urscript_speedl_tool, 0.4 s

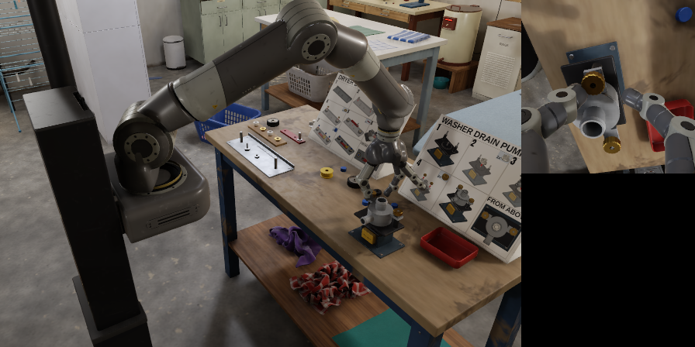R 333 720 1086, -1 100 0, 96 1 28, 38, tips 0 -36 177, 30 124 157, 0 26 178, -30 123 159. Base. Camera 866, -1 51 86, 100 2 0

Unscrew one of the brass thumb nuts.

speedl(in_tool([0.015, -0.048, 0.000, 0.00, 0.00, 0.28]), a=5)
rq_move(211)
set_thumb([0.000, 0.005, -0.001])
set_index([0.000, 0.000, 0.000])
set_middle([0.000, 0.000, 0.000])
set_ring([0.000, 0.000, 0.000])
set_base([0.001, 0.000, -0.001])
